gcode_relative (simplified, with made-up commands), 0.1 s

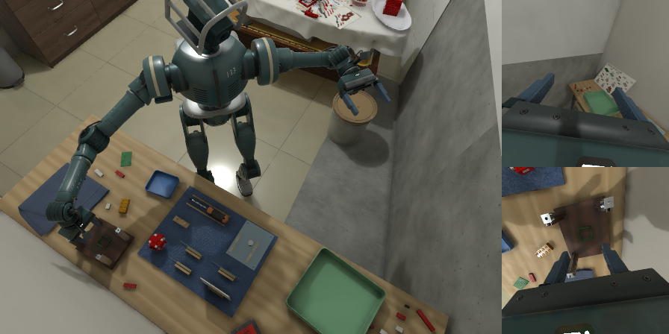R 499 -571 167, 1 0 -100, 75 -66 0, 61. L 441 451 523, 98 16 -13, 16 -99 1, 110. Base. Camera 984 -90 1308, -47 13 -88, 25 97 1

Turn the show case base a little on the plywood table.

G4 P0
